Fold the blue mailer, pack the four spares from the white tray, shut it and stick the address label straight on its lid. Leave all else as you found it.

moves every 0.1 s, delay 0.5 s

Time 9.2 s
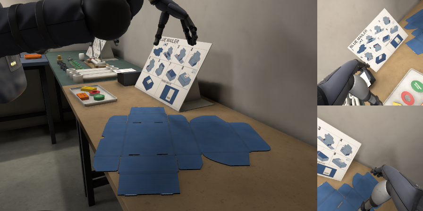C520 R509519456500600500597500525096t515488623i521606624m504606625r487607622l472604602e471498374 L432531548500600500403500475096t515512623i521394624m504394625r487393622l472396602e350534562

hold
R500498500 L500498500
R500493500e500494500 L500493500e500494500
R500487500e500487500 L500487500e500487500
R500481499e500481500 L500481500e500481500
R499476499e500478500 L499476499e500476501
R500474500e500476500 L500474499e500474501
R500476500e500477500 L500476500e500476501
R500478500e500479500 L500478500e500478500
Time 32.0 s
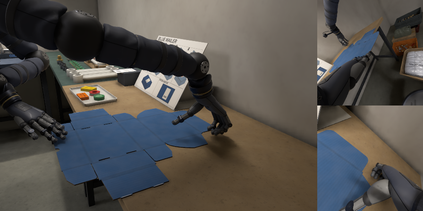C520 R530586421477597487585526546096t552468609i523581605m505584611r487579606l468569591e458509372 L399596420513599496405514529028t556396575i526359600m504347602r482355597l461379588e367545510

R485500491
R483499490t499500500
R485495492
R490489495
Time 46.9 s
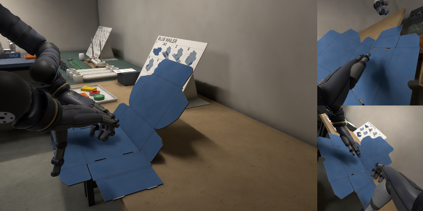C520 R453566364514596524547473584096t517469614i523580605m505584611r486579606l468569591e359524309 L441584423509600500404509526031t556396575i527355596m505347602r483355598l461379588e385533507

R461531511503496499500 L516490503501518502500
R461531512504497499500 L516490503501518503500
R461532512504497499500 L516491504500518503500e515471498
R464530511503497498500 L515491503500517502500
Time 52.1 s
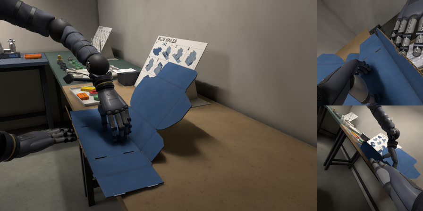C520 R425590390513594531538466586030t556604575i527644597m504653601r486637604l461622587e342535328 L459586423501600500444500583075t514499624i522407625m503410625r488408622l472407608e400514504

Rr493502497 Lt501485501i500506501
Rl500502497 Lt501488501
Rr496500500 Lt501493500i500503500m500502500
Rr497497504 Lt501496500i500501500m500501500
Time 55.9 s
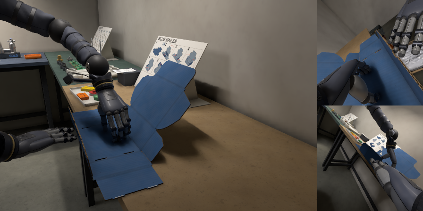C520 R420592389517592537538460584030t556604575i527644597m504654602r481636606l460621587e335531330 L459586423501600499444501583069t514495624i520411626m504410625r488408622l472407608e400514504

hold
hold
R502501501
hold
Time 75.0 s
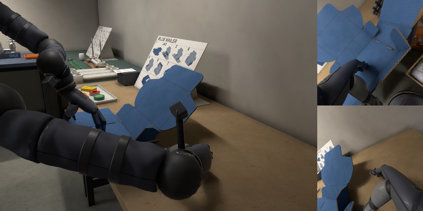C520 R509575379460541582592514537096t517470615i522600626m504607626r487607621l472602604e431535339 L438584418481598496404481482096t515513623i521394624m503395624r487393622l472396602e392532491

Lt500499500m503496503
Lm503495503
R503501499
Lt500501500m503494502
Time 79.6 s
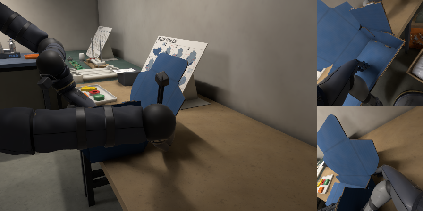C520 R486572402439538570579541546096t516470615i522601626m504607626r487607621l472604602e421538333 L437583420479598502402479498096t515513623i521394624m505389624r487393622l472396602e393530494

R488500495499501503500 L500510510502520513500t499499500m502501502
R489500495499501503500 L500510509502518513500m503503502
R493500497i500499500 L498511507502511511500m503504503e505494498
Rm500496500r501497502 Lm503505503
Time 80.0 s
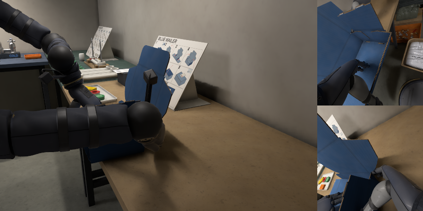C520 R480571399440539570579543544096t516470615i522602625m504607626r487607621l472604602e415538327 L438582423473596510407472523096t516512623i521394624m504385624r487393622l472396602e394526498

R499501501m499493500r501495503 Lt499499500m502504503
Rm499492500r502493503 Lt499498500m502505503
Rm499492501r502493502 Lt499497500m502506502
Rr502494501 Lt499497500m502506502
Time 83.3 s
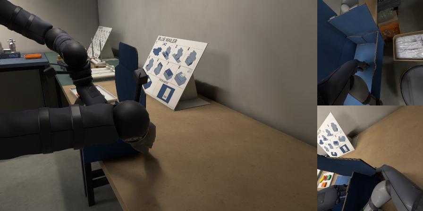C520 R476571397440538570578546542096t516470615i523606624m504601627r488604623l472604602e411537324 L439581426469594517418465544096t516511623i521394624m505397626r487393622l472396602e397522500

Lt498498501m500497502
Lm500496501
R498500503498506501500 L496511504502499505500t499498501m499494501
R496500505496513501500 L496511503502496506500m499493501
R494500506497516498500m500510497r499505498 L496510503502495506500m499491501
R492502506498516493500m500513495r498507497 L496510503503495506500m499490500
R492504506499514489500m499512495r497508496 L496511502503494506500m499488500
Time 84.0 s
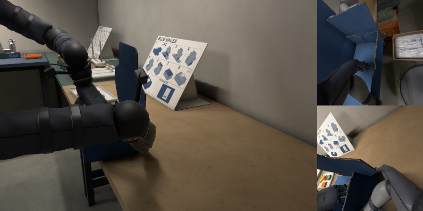C520 R475571397440538570578546542096t516470615i523606624m504601627r488604623l472604602e411537324 L439581426468593518418464544096t515510622i521394624m504401626r487393622l472396602e397522500

R493506506500511485500m500502499r499502499 L497511502502494506500t500499500m499487500
R496506505500508488500m500496502r501497501 L497511503502496505500t501503500m499486499
Rm500494503 L497511503502498505500t501504500m499484499
R501502501i500501500r501497502 Lm499483499
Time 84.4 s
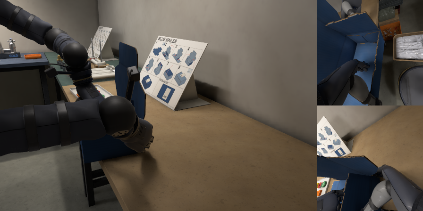C520 R474571399454542578585545526096t516470615i523606624m504605626r488606622l472604602e402536319 L439581425466593516416463540096t514509623i521394624m504401626r487393622l472396602e397523499

Lm499482498
Lm499481498
L497511503501496505500m499480497
Ri501502499 L497511501501492505500m499479497
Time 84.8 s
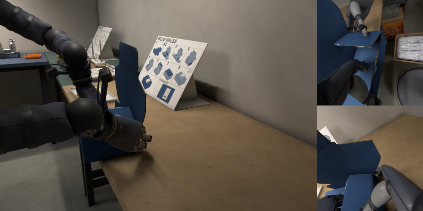C520 R472572401473548583594531513096t518470615i523606624m504610624r487609620l472604602e392539319 L439581424465592514414462534096t514510623i521394624m504400626r487393622l472396602e397523498

L497512501502493505500m499478496
L498512502502496505500m499477496
Lm499476495
Lm499475495
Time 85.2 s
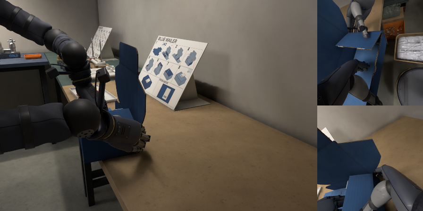C520 R472572401473548583594531513096t518470615i523606624m504607625r487607622l472604602e392539319 L438581424464592513413462532096t515512623i521394624m504399626r487393622l472396602e397523498

hold
Lm499474494
hold
L499512501501496505500m499473493
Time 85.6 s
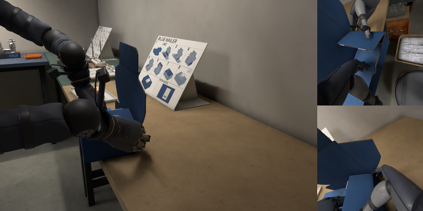C520 R472572401473548583594531513096t518470615i523605625m504607625r487607622l472604602e392539319 L438581423463592511411462526096t515512623i521394624m504399626r487393622l472396602e397524497

L499512499501491505500m499473493
L499512500501492505500m499473493
L499512501501496505500
Lm500475494
Lm501477494
Lm502479495
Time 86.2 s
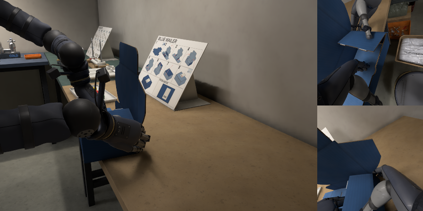C520 R472572401473548583594531513096t518470615i523605625m504607625r487607622l472604602e392539319 L438581423463592509410462521096t515512623i521394624m503396625r487393622l472396602e397525496

Lm503482496
Lm503485497
L497513501500497507500m504489499
L497513499500492507500m504493500
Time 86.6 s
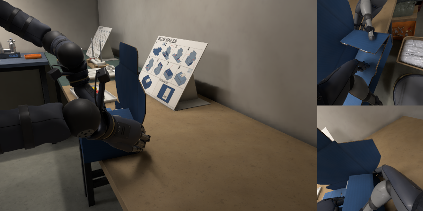C520 R472572401473548583594531513096t518470615i523605625m504607625r487607622l472604602e392539319 L438581422463593507409463517096t515512623i521394624m502390623r487393622l472396602e397525495

L496513499501492508500m504498502
L496513500m503501502
Lm503504503
L496513502500501508500m502506504
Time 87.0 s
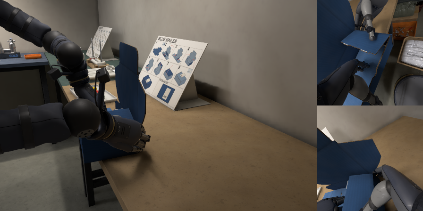C520 R472572401473548583594531513096t518470615i523605625m504607625r487607622l472604602e392539319 L439581422464593506408464515096t515512623i521394624m503381621r487393622l472396602e396525495

L496513502m502509504
Lm502511505
Lm502513505
Lm502514505
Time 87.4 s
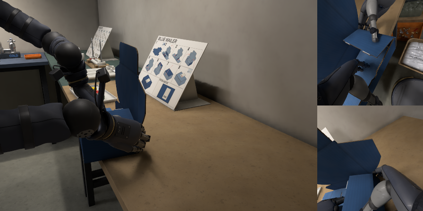C520 R472572401473548583594531513096t518470615i523605625m504607625r487607622l472604602e392539319 L439581421464593504407464508096t515512623i521394624m504381622r487393622l472396602e396526494

Lm502516505
Lm502518505
Lm502518505
Ri501502499 Lm501516504
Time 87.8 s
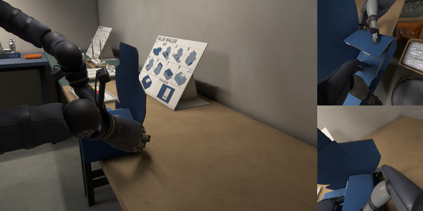C520 R472573401473548583594531513096t518469615i523605625m504607625r487607622l472604602e392539319 L440581421465594504407465508096t515512623i521394624m504383623r487393622l472396602e396526494

Ri501504499 Lm501515504
Lm500513504
hold
Lm499508503
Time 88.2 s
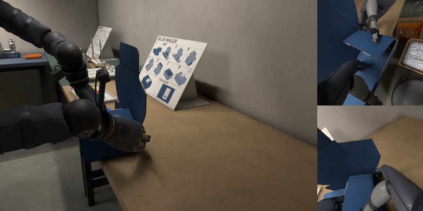C520 R472573401473548583594531513096t518469614i523605625m504607625r487607622l472604602e392539319 L440581421464593504407464509096t515512623i521394624m505390624r487393622l472396602e396526494

Ri500503499 Lm499505502
Lm499502502
Lm499501502
Lm499500502
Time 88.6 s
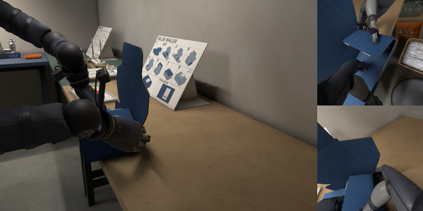C520 R472573401473548583594531513096t519469614i524607624m504607625r487607622l472604602e392539319 L439581421463593504407463509096t515512623i521394624m505399626r487393622l472396602e396526494

Lm499499501
Lm499497501
Lm499496501
R498502500500501498500 Lm499495501
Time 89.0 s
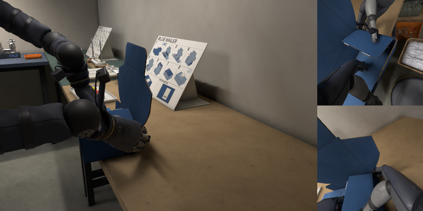C520 R472573401473548583594530513096t519469614i524610623m504607625r487607622l472604602e392539319 L439581421463593504408463509096t515512623i521394624m505399626r487393622l472396602e397526494

R494503500500502496500 Lm499495501
R492504500500502495500m500499500 Lm499494501
R491505499500502495500m500497500 Lm499493501
R493505499501500494500m500493501r500499500 Lm498492500
R496505498501497493500i501500500m499490501 Lm498491500
R498506498501495494500m499487501 Lm498489500
R498506498501494494500i500499500m499486501r501499500e498501501 Lm498489500
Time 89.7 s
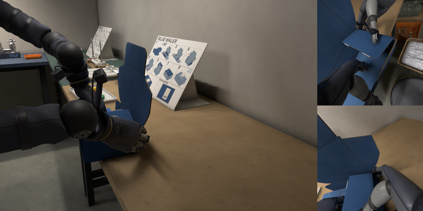C520 R471573401476549584596527512096t519470615i524610623m504609625r487607622l472604602e388539319 L439581421463593504408462509096t515512623i521394624m504399626r487393622l472396602e396526494

R498506498501496494500t494500500m499487502e496502502 Lm498488500
R497506499501499494500e491503503 Lm498487499
R496506500500501493500t494502501i500495502m500503500r500501500e488504505 Lm498486499
R495506501499501493500m500507499e487505505 Lm498485499
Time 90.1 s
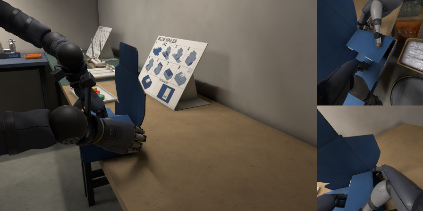C520 R470574400479550584597518513096t521470615i524612622m504607625r487607622l472604602e385540319 L439581421462593504408462509096t515512623i521394624m504399626r487393622l472396602e396526494

R496506502499501495500t493502501i500496502m500509499 Lm498484499
Rt491501501i500497501m500505499 Lm498483498
R497505502m500498500 Lm498482498
Rt490499499
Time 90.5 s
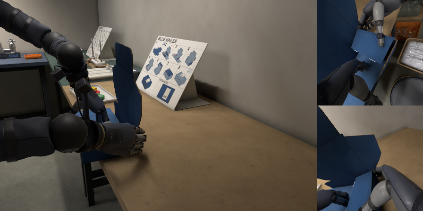C520 R470575399481550584598510516096t523470615i524611622m504603626r488606622l472604602e383541320 L439581421462593504408462509096t515512623i521394624m504398626r487393622l472396602e396526494

Lm498482497
Lm498481497
hold
Lm498480496
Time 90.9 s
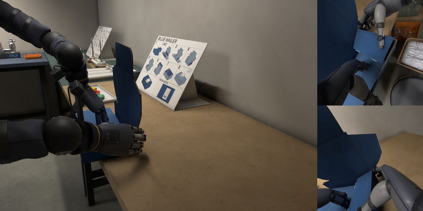C520 R469576399485552584599506515096t525472616i524612622m504611625r488607622l472604602e381542321 L438581421462593504408462509096t515512623i521394624m504397626r487393622l472396602e396526494

R499505501500499498500 Lm498479496
hold
hold
Lm498479496
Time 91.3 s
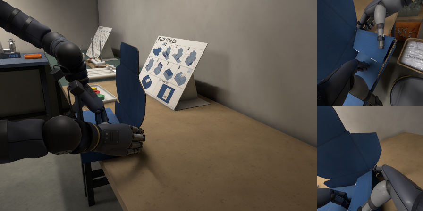C520 R469576399485552584599505514096t525471615i524612622m504609625r488607622l472604602e381542321 L438581421462593504408462509096t515512623i521394624m504397626r487393622l472396602e396526494

Lm498478495
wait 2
R500504498495504498500 Lm498477495
R502503495490509496500
R503502494489511495500m500498501
R504501495489512496500i500499500 Lm498477494
R504503494489513498500m500499500
R503504492489513500500i500501500 Lm498477494
R503505491490513502500i500501500
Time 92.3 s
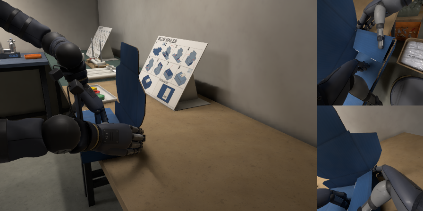C520 R469576399489557582599505510096t525470615i524610622m504608625r488607622l472604602e380540319 L438581421462593504408462509096t515512623i521394624m504396625r487393622l472396602e396526494

R502506491490514503500
R502506490490514504500
R501505490490514504500
R501505491490514504500
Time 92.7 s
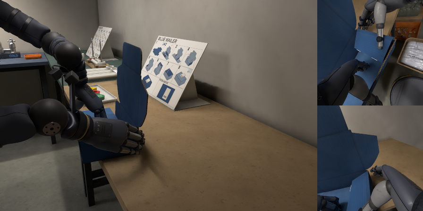C520 R470576396505569572600502491096t522469614i524608623m504606625r488607622l472604602e372547328 L438581421462593504408462509096t515512623i521394624m504395625r487393622l472396602e396526494

R500505491489514504500e497508521
R500504491489514504500e501505512
R500504492490513503500e502505512
R501504494494508502500
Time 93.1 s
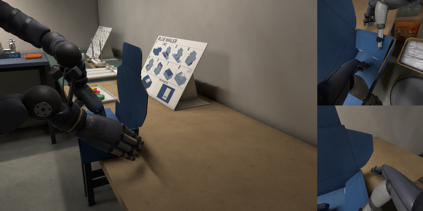C520 R470577391513579560596506471096t522469614i524609623m504607625r488607622l472604602e367553340 L438581421462593504408462509096t515512623i521394624m504394625r487393622l472396602e396526494

hold
R503504498499501500500
hold
hold
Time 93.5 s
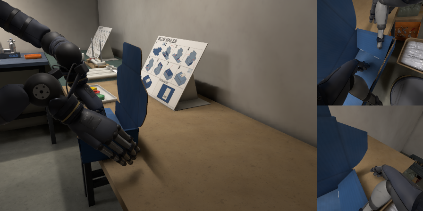C520 R469578388519588544587506451096t521469614i524609623m504607625r488607622l472604602e367556347 L438581421462593504408462509096t515512623i521394624m504394625r487393622l472396602e396526494

R503507498496504504500t494519509i497488503m500496500r500495500l500497502e508501499 L499515502501495499500
R502510498492508508500i497487503m500495500e518503501 L497518500500490493500
R502512498490511509500i498489502m500495500r500495500l500497502e520506508 L497519499500488490500
R502514498490511509500i499494500m500495500r500495500l500496502e518507514 L498519499500489491500m498480495e483522497
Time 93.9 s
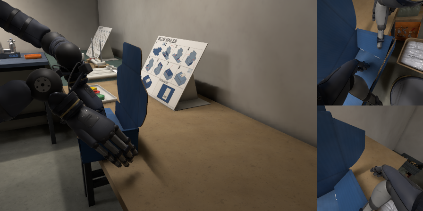C520 R468578387520589541584505447096t521469614i524609623m504607625r488607622l472604602e367556348 L438581421462593504408462509096t515512623i521394624m504394625r487393622l472396602e396526494

R502511502491511510500i500496500m500495500r500495500e523506513 L500516501500493496500m498483496e486519495
R500506506491511511500i500496500m500495500r500495500l500497502e529504511 Lm498492498
R499501511491510511500i500495500m500495500r500495500e531504517 L501510503501499505500m499501501
R498498514492509510500m500495500r500495500l500498501 Lm499504503
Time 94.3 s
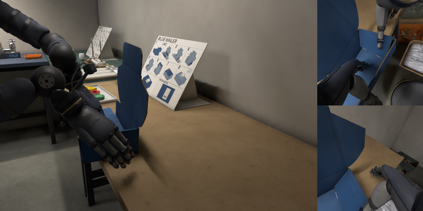C520 R467579386516593534580508440096t519474617i521598626m504603625r488602622l472602604e373558350 L437582420473596500404473501096t515512623i521394624m504392624r487393622l472396602e394529495

R499498511495506506500i500496500m500495500r500495500l500495502 Lm500507504
R500500506i500495500m500495500r499495500l500495502 Lm500511505
R501502503m500495500r499495500 Lm499513505
R501503502i500495500m500495500r500495500l501493501 L499510502m499516505
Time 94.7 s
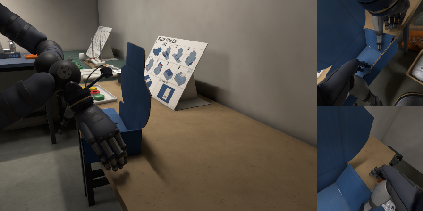C520 R466581388506598520567510427096t516484622i521592626m504597625r488597622l472598606e384560357 L437585419484599498401484494096t515512623i521394624m503377620r487393622l472396602e390534494

R501503502i500495500m500495500r500495500l500493501 Lm499519506
R500503503i500495500m500495500r500495500l500494500 Lm500521506
Ri500495500m500495500r500495500l500495500 Lm500523506
R500502502i500495500m500495500r500495500l500495500 Lm500525506
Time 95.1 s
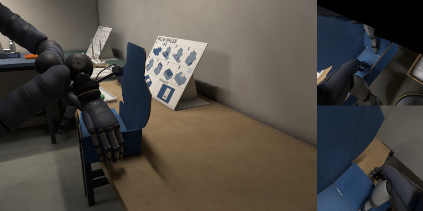C520 R465580391500599513561511422087t515486622i521586625m504590625r487590622l472592608e388561362 L437584419484599499401484493096t515512623i521395624m504378621r487393622l472396602e390533494

R500503502i500495500m500495500r500495500l500495500 Lm500527505
R500503502i500495500m500495500r500495500l500495500 Lm500528505
R500503502i500495500m500495500r500495500l500495500 Lm500530505
R499503502i500495500m500495500r500495500l500495500 Lm500529504
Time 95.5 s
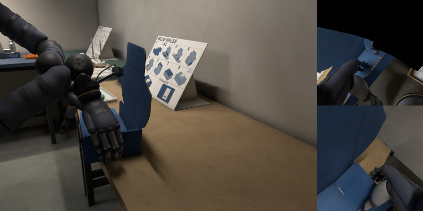C520 R465581392500599514561511422081t515487623i521580625m504584625r487584622l472584609e388561362 L438584419485599499401485493096t515512623i521395624m504381622r487393622l472396602e391533494

Ri500495500m500495500r500495500l500495500 Lm500527504
R500503501i500494500m500495500r500495500l500495500 Lm500525503
Ri500494500m500495500r500495500l500495500
Ri500494500m500495500r500495500l500495500 Lm500519502
